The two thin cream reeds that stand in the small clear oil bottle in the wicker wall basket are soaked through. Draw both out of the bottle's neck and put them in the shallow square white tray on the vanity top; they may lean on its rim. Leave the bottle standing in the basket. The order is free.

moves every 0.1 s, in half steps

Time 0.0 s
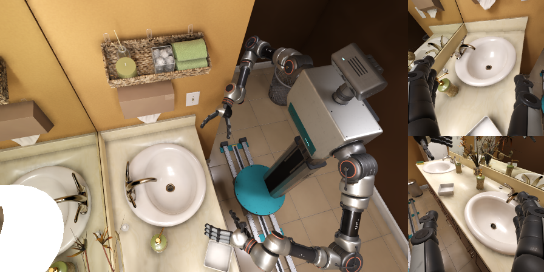C561 R546786416463531412407491536126t500425645i523574647m500574647r477574647e604757543 L548782301436543563576533555126t500576645i523426647m500426647r477426647e671769266

hold
R511504496500498497500
R530508488496496492500
R554514479494496485500
R573522471493494480500
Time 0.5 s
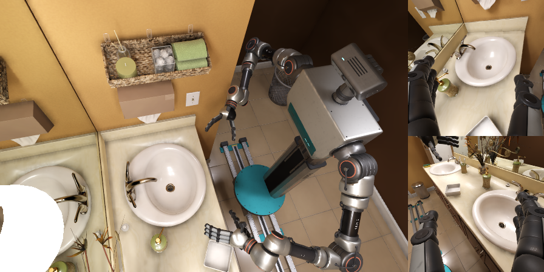C561 R555788413468531410406500534126t500425645i523574647m500574647r477574647e605759542 L548782301436543563576533555126t500576645i523426647m500426647r477426647e671769266

R587526466492490474500
R594526464491490473500
R592526462491490473500
R587526466492490474500
R572522472493492480500
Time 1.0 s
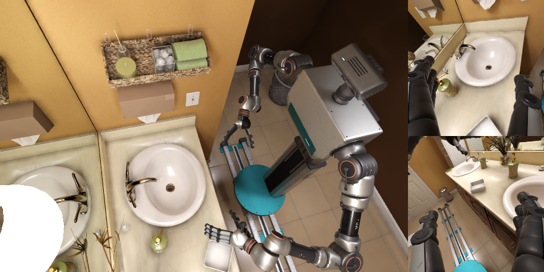C561 R580795403483529406407526525126t500425645i523574647m500574647r477574647e611768539 L548782301436543563576533555126t500576645i523426647m500426647r477426647e671769266

R554516479495494484500
R533508487497494490500
R511504496
R500502500
R499500502500500500500
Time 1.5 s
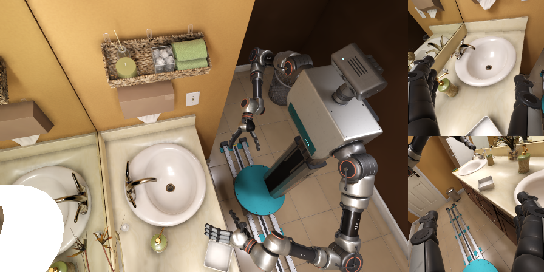C561 R585797401487528405408532522126t500425645i523574647m500574647r477574647e613770537 L548782301436543563576533555126t500576645i523426647m500426647r477426647e671769266

hold
R500500500
Li500498499r500498499
Li500490495r500490495
Li500486493r500486493
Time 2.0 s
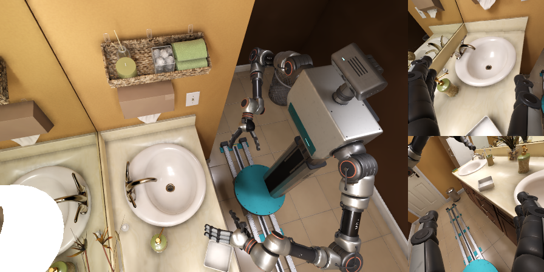C561 R585797401487528405408532522126t500425645i523574647m500574647r477574647e613770537 L548782301436543563576533555126t500576645i523420644m500426647r477420644e671769266

Li500481489r500481489
Li500485491r500485491
Li500488492r500488492
Li500491493r500491493
hold
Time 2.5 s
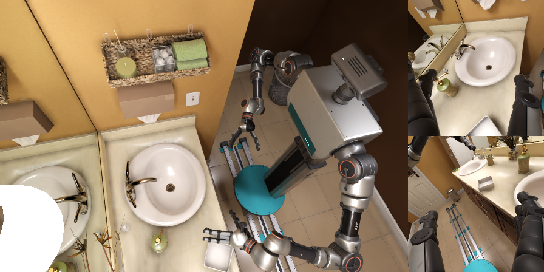C561 R585797401487528405408532522126t500425645i523574647m500574647r477574647e613770537 L548782301436543563576533555126t500576645i523400631m500426647r477400631e671769266

hold
R500494500 L500494500
R500480500e494480501 L500480500e500482500
R500468500e496464499 L500468500e500466500
R500464500e501460498 L500464500e502460501
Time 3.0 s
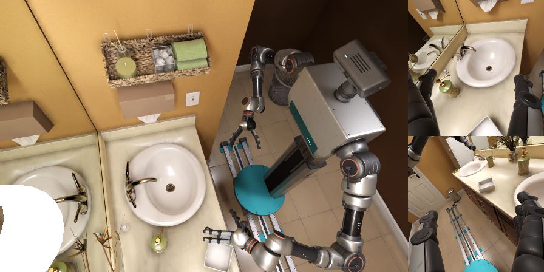C561 R585792401487528405408532522126t500425645i523574647m500574647r477574647e613766537 L548777301436543563576533555126t500576645i523398629m500426647r477398629e671765266

R500470500e503468500 L502470501e502468501
R500484500e500482500 L500484500e500482500
Le500496500
hold
hold
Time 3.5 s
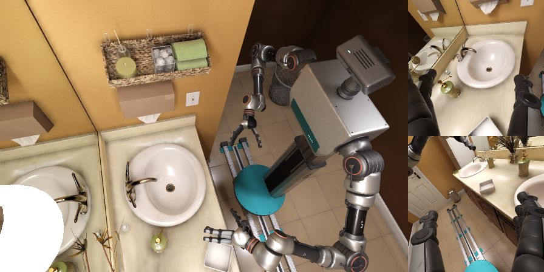C561 R585789401487528405408532522126t500425645i523574647m500574647r477574647e613762537 L548774301436543563576533555126t500576645i523398629m500426647r477398629e671761266

hold
hold
B500497493
B500491480
B500483464
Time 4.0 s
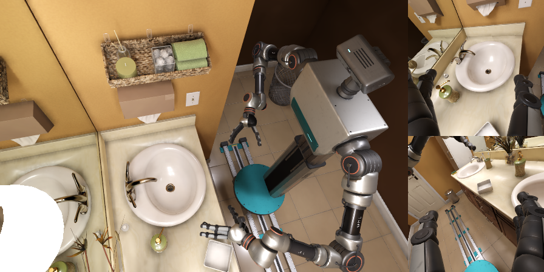C561 R585788405483528406409532526126t500425645i523574647m500574647r477574647e616762540 L544774307438543566579533552126t500576645i523398629m500426647r477398629e667761267

B501477450
B502472439
B503470434
B504470434
B505472438
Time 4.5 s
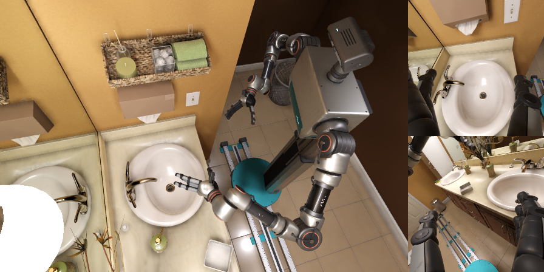C561 R581789442462528412417532546126t500425645i523574647m500574647r477574647e642762564 L518774357456544578589533532126t500576645i523398629m500426647r477398629e630761286

B507476446
B506482457
B503489472
B502496489
hold
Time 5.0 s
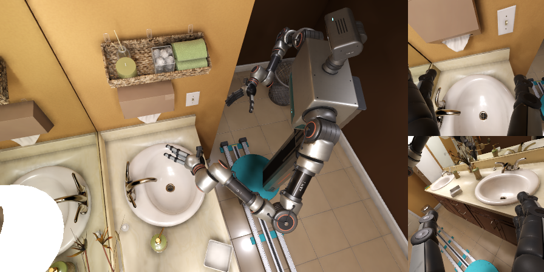C561 R582789459452528417423532555126t500425645i523574647m500574647r477574647e659762574 L509773382465544583592533522126t500576645i523398629m500426647r477398629e609761301

hold
hold
hold
hold
R500500503
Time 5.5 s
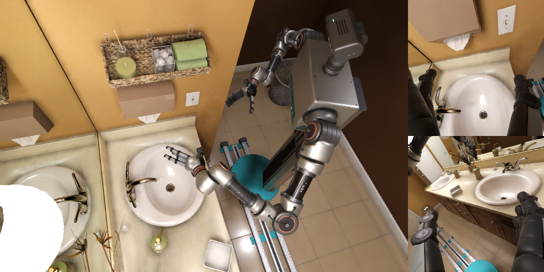C561 R582789458452528417423532555126t500425645i523574647m500574647r477574647e659762574 L509774381464544583592533522126t500576645i523398629m500426647r477398629e609761301

hold
hold
hold
L491478508504498498500t500497500m500503500
L481454518511496496500t500492500m500509500
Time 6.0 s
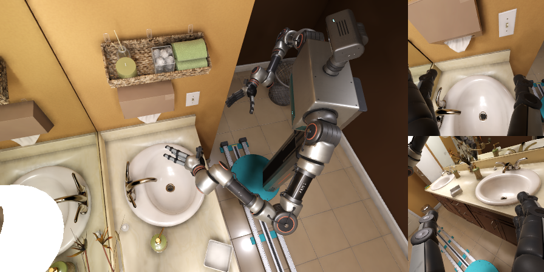C561 R582788458452528417423532555126t500425645i523574647m500574647r477574647e659762574 L508770381464542583592532524126t500574645i523398629m500428647r477398629e609760301

L472434526516494495500t500488500m500512500
L465420529520492493500t500489500m500511500
L462412529523490493500t500491500m500511500
L461408531523490493500t500493500m500511500
L462406533523492493500t500494500m500511500
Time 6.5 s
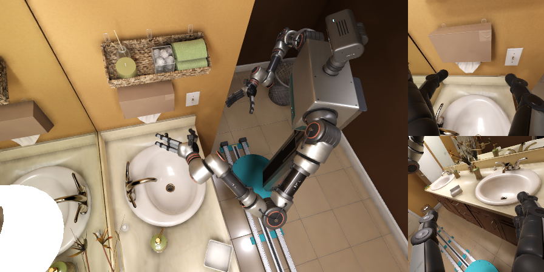C561 R582788458452528417423532555126t500425645i523574647m500574647r477574647e659762574 L498747390460528587591519536095t500559646i523398629m500447647r477398629e598760307

L462406533525492491500t500494499m500511499
L462406533525490491500t500493499m500511495
L462406533523490493500t500492499m500512489
L462406533525490494500t500492499m500513485
L462406533525490494500t500491497m500511489
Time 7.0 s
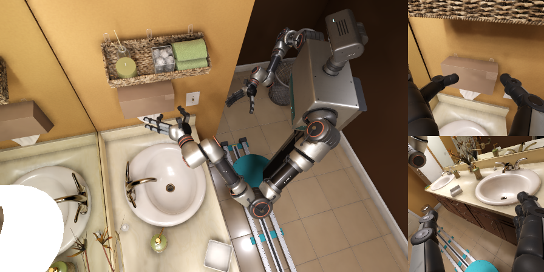C561 R582788458452528417423532555126t500425645i523574647m500574647r477574647e659762574 L487720399454511588589502546064t500549645i523398629m500467634r477398629e583758316

L462406533523490493500t500491494m500511494
L462406533523490493500t500490491m500510498
L462406533523490493500t500490488m500511500
L462406533525490491500t500489489m500505500
L462406533525488491500t500491493m500504500
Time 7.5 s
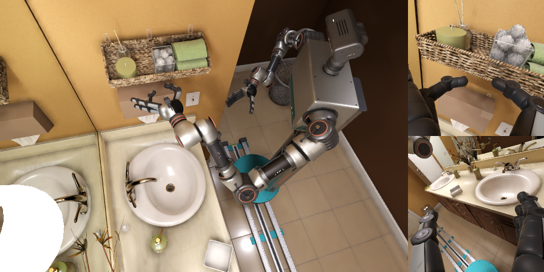C561 R582788458452528417423532555126t500425645i523574647m500574647r477574647e659762574 L476694409447496585584483552034t500532630i523398629m500480631r477398629e569752329

L462406533523488493500t500493497
L460406535523490493500t500494500m500502500
L460408535523490493500t500494501
L463410532523488493500t500493500
L467416530523490493500t500495500
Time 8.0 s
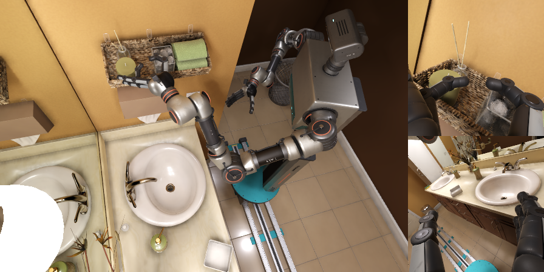C561 R582788458452528417423532555126t500425645i523574647m500574647r477574647e659762574 L466668418439483577577466554023t500523629i523398629m500482631r477398629e556742348

L472432524519492495500t500495500
L478450519514492495500t500500499m500503499
L488474509t500497497i500504503m500508496r500504503
Lt500500499i500499500m500501499r500499500
Lt500498501m500497501
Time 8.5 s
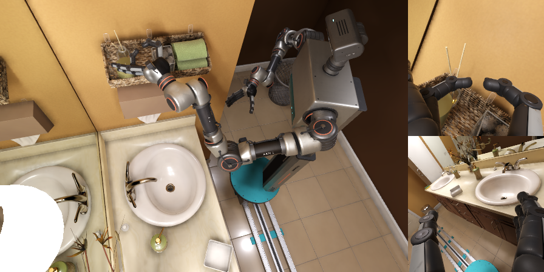C561 R582788458452528417423532555126t500425645i523574647m500574647r477574647e659762574 L462659421435479573574459554016t500520628i523399630m500486629r477399630e551736358

hold
Lt500499501
L499500502
L491500498
L475500490
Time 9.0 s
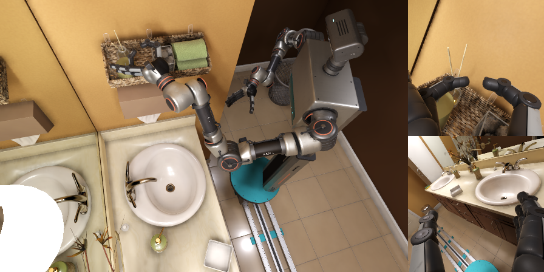C561 R582788458452528417423532555126t500425645i523574647m500574647r477574647e659762574 L460659421435479573574459554019t500519629i523398629m500483630r477398629e551736358

L456502481
L441502475497498500500
L438500482496498499500
L446496498
L457494513
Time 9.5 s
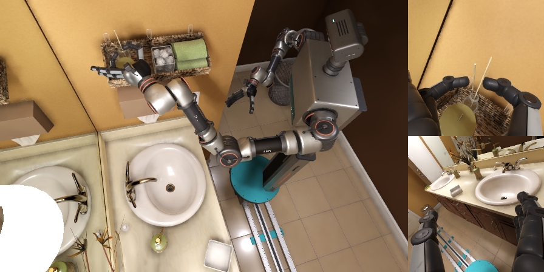C561 R582788458452528417423532555126t500425645i523574647m500574647r477574647e659762574 L445659418435480573574460554019t500519629i523397629m500482630r477398629e548726358

L471492521
L484494518
L493498510
hold
L500500497
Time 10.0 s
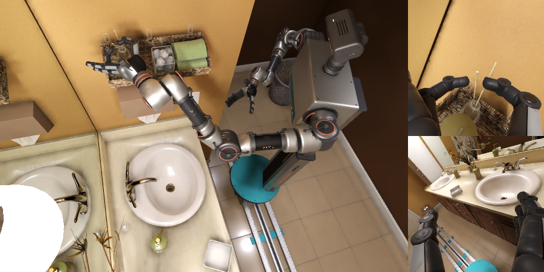C561 R582788458452528417423532555126t500425645i523574647m500574647r477574647e659762574 L442658421435480573574460555019t500519629i523397629m500482630r477398629e547721362

hold
hold
Lt500497500m500502500
Lt500495500m500505500
Lt500495500
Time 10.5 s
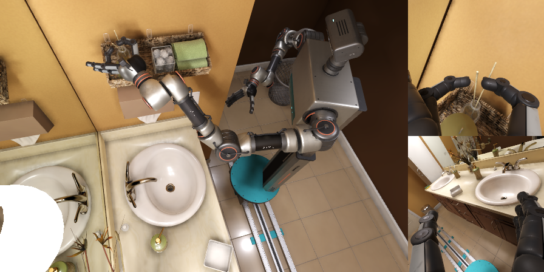C561 R582788458452528417423532555126t500425645i523574647m500574647r477574647e659762574 L442658421435480573573460555013t500516629i523397629m500485630r477398629e547721362

Lt500496500m500505500
Lt500497500m500505500
Lt500497500m500505500
Lt500496499m500505500
Lt500496499m500505500
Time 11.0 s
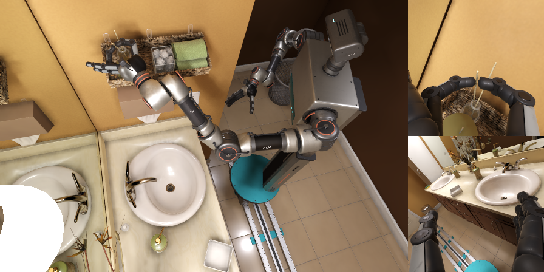C561 R582788458452528417423532555126t500425645i523574647m500574647r477574647e659762574 L442658421435480573573460555002t500512629i523397629m500492630r477398629e547721362

Lt500496500m500504500
Lt500496500m500503500
Lt500496500
Lt500500499i500501501m500503498r500501501
Lt500498498i500504504m500506496r500504504
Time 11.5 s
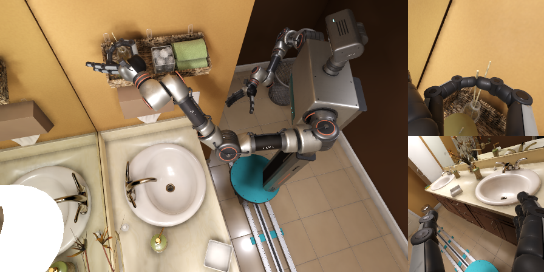C561 R582788458452528417423532555126t500425645i523574647m500574647r477574647e659762574 L442658420435480573573460555000t500509629i523398629m500494631r477398629e547721362

Li500506505r500506505
Lt500497498i500506505m500506497r500506505
Li500506505r500506505
L500498497i500506505r500506505
L500484490i500507505r500507505
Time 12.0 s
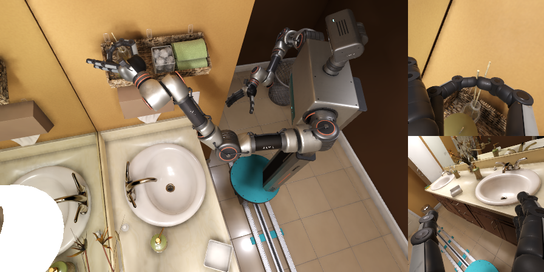C561 R582788458452528417423532555126t500425645i523574647m500574647r477574647e659762574 L442657420435480573573460555000t500510629i523407637m500495631r477407637e547721362

L501470478i500503502r500503502
L500456467
L501446460i500502501r500502501
L503440457
L503442454i500504502r500503502
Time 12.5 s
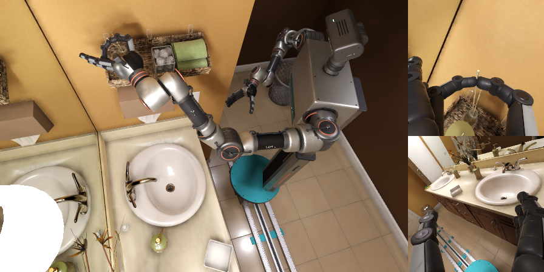C561 R582788458452528417423532555126t500425645i523574647m500574647r477574647e659762574 L442643410435480573574460555000t500510629i523411640m500495631r477411640e546711359

L506448444i500504502r500504502
L513456434
L519470426i500504502
L520480425r500503501
L516488439
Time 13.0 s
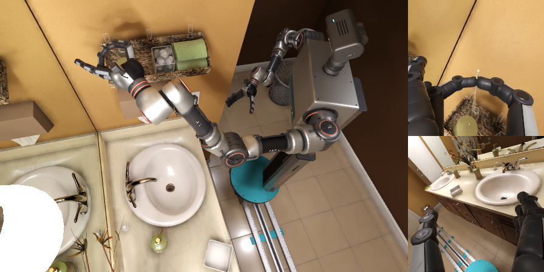C561 R582788458452528417423532555126t500425645i523574647m500574647r477574647e659762574 L446634391435480573573460555000t500510629i523417642m500495631r477417642e547704350

L511492460e506494472
L505496484
hold
hold
L500500500
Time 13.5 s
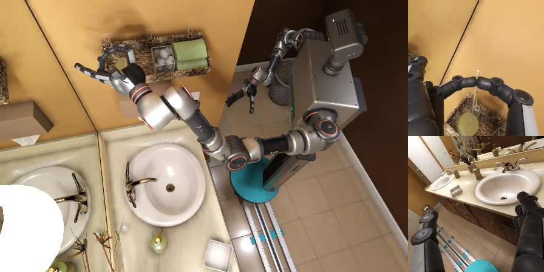C561 R582788458452528417423532555126t500425645i523574647m500574647r477574647e659762574 L447634388435480573573460555000t500510629i523417643m500495631r477418643e548704346

L501500496
L510500480496500499500
L521500463492498497500
L534506440489498494500
L544518423485496491500
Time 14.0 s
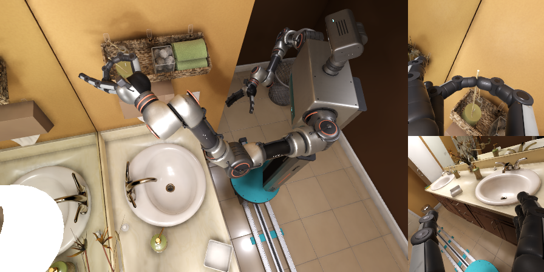C561 R582789458452528417423532555126t500425645i523574647m500574647r477574647e659762574 L453635378433487573571461559000t500510629i523417643m500495631r477418643e550705340

L551536418479494489500
L550556425473494486500
L545572441469494484500
L540586455468494483500
L535594464468494483500
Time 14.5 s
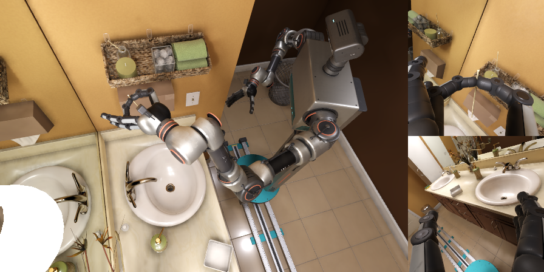C561 R582788458452528417423532555126t500425645i523574647m500574647r477574647e659762574 L465654360428515567561470573000t500510629i523417643m500495631r477418643e559712321

L532596469466494482500e538520448
L533596470466492482500
L534596468467492480500
L533598470467494480500
L532596469468494483500
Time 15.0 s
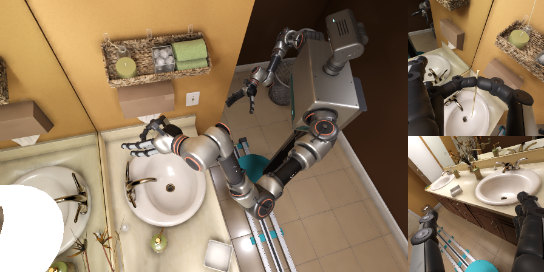C561 R582788458452528417423532555126t500425645i523574647m500574647r477574647e659762574 L475681351428546552551485584000t500510629i523417643m500495631r477418643e570719308

L530596470468492483500
L530596470469492481500
L532596469471494482500
L533598470472494484500
L533598470474494485500
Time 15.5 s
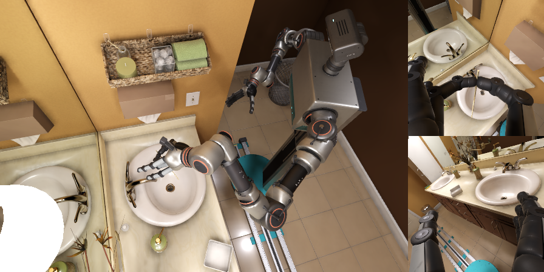C561 R582788458452528417423532555126t500425645i523574647m500574647r477574647e659762574 L484709343434568531544502590000t500510629i523417643m500495631r477418643e581724299

L532598469474494485500
L532598469475494486500e546506470
L533598470477494487500
L533596470479494489500
L532598469480494487500
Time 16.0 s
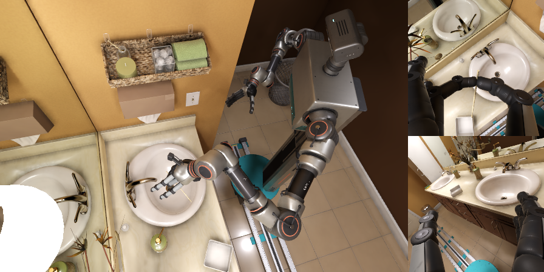C561 R582788458452528417423532555126t500425645i523574647m500574647r477574647e659762574 L493736333441580510540518590000t500510629i523417643m500495631r477418643e594727291

L532598469480496487500
L533598470481496488500
L533598470482494491500
L532598469482494491500
L533598467483496489500
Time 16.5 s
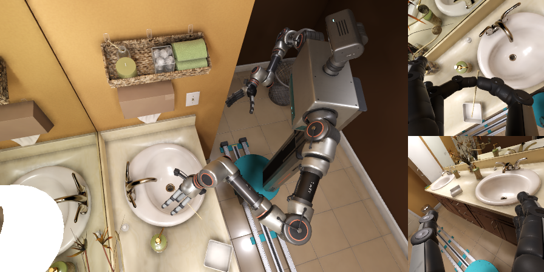C561 R582788458452528417423532555126t500425645i523574647m500574647r477574647e659762574 L502763324449586493538529588000t500510629i523417643m500495631r477418643e604728287

L534600468485496491500
L533600470486496492500
L532598469485496493500
L533600467485496493500e517510498
L533600467488496493500
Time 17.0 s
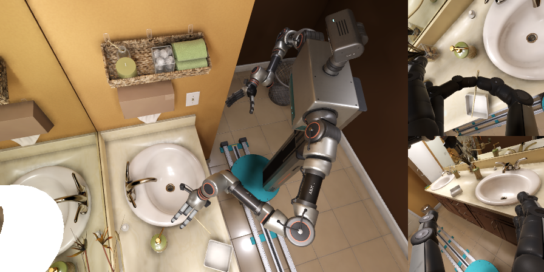C561 R582788458452528417423532555126t500425645i523574647m500574647r477574647e659762574 L511791315456587479538539584000t500510629i523417643m500495631r477418643e610731285

L533598467488496493500
L533598470488498493500
L532598469489498494500
L533598467489496494500
L530592470488496496500
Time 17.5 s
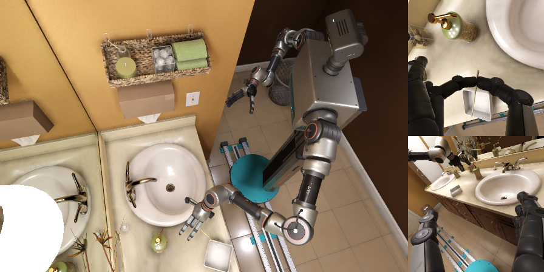C561 R582788458452528417423532555126t500425645i523574647m500574647r477574647e659762574 L520818306463587469538545581000t500510629i523417643m500495631r477418643e614739287

L530584475488498496500
L523566480491498495500
L515546487
L508522493
L502506497498500499500
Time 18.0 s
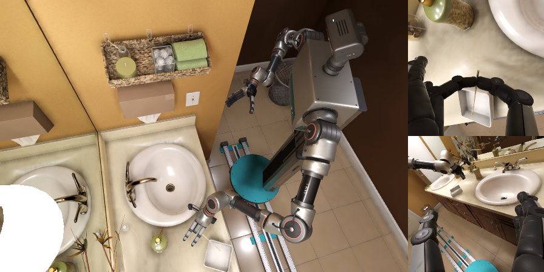C561 R582788458452528417423532555126t500425645i523574647m500574647r477574647e659762574 L525831302465586464538548579000t500510629i523417643m500495631r477418643e615746290

hold
hold
L511512496e504494495
L525528491500502503500e510494493
L535542487
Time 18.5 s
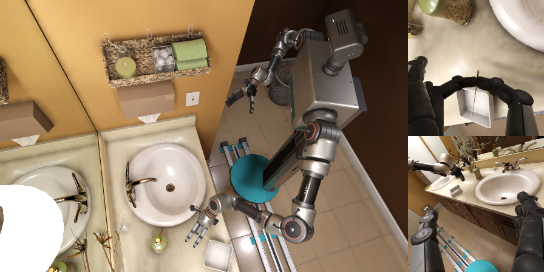C561 R582788458452528417423532555126t500425645i523574647m500574647r477574647e659762574 L528836300464586464539549578000t500510629i523417643m500495631r477418643e616746289

L543552483502504501500
L543556483
L539554485
L527544488500502500500
L516532492
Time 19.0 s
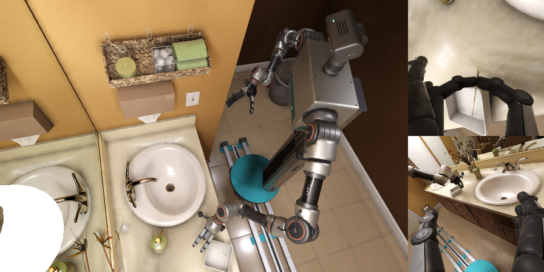C561 R582788458452528417423532555126t500425645i523574647m500574647r477574647e659762574 L537849296463586465540549578000t500510629i523417643m500495631r477418643e622749289

L508518496
hold
hold
hold
Lt500498499m500503498
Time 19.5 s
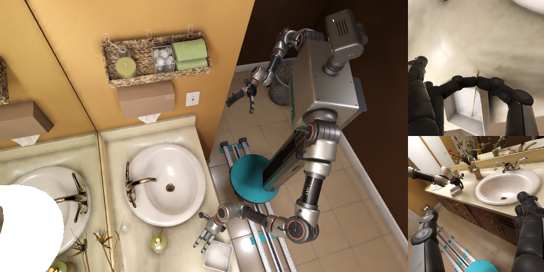C561 R582788458452528417423532555126t500425645i523574647m500574647r477574647e659762574 L538851296463586465540549578000t500510629i523417643m500495631r477418643e622750290

L499498502t500499500m500501500
Lt500501500m500499500
Lt500502500m500498500
Lt500504500i500498499m500495500r500497499
Lt500509500i500489494m500490500r500490494
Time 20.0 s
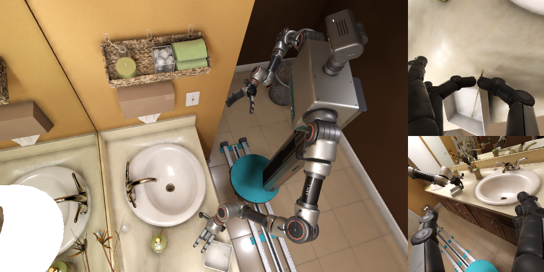C561 R582788458452528417423532555126t500425645i523574647m500574647r477574647e659762574 L538850296463586465540549578003t500512630i523416642m500491631r477415642e622750290

Lt500509500i500485491m500490500r500487492
Lt500506499i500488492r500487491
Li500492493r500490493
Li500496497r500493495
L502498501i500496496m500499499r500496497
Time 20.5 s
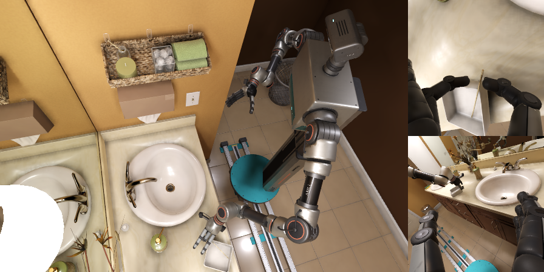C561 R582788458452528417423532555126t500425645i523574647m500574647r477574647e659762574 L538850296463586465540549578019t500519628i523400632m500483631r477399630e622750290

L503482502i500497497
L505462504r500499499
L507440508
L505424514502500501500
L494414518504500501500
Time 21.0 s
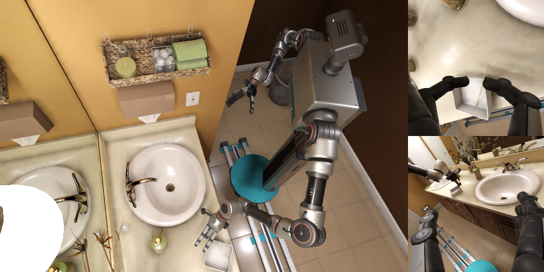C561 R582788458452528417423532555126t500425645i523574647m500574647r477574647e659762574 L539835299462586466540548578020t500520629i523398629m500482630r477398629e623740285

L483410522506500502500
L468408526508502503500
L457410530510502503500e483452489
L450412532512502504500
L448412531511502506500
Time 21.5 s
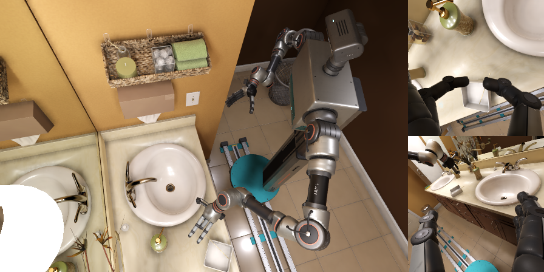C561 R582788458452528417423532555126t500425645i523574647m500574647r477574647e659762574 L529811307459587474539543581020t500520629i523398629m500482630r477398629e620726281

L448414531511502506500
L447414532512502504500
L449414534512502504500
L450414532511502506500
L450414532512502507500
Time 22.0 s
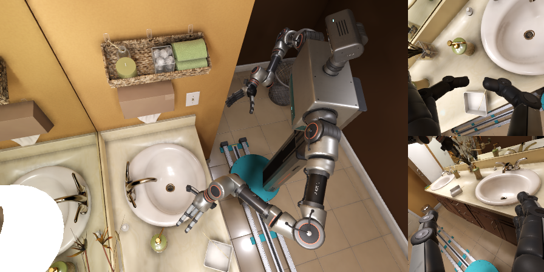C561 R582788458452528417423532555126t500425645i523574647m500574647r477574647e659762574 L515787316454587484539536585020t500520629i523398629m500482630r477398629e615725282

L449412534512502507500
L450412535514502505500
L452414536515502507500
L453414537515502509500e462508516
L455414539515502509500e458506518
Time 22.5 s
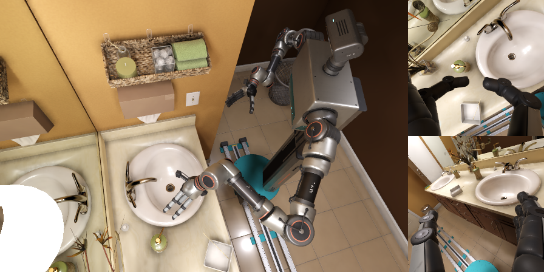C561 R582788458452528417423532555126t500425645i523574647m500574647r477574647e659762574 L501762326448585497538527589020t500520629i523398629m500482630r477398629e606728286

L458414538517502508500
L458414541518502509500
L460414542520504510500
L461414543520504510500
L463414545521502511500
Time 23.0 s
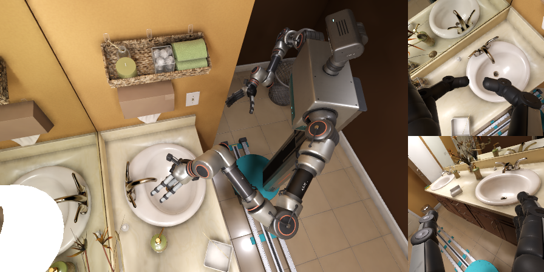C561 R582788458452528417423532555126t500425645i523574647m500574647r477574647e659762574 L490738339441579514539513591020t500520629i523398629m500482630r477398629e593730292

L465414546524504511500
L465414546524504511500
L466414547523504513500
L469416550525504514500
L469414550527504514500
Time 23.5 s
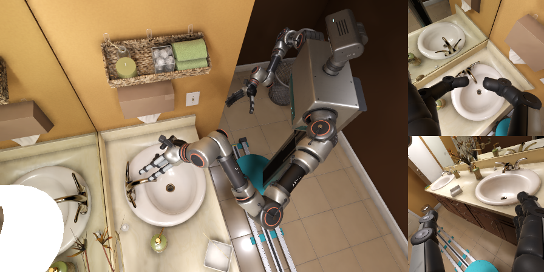C561 R582788458452528417423532555126t500425645i523574647m500574647r477574647e659762574 L481714352434567533542496591020t500520629i523398629m500482630r477398629e580729301

L471414551529504515500e462490529
L472416552529504515500
L475418552529504515500
L476418554529504515500
L474418553529504515500
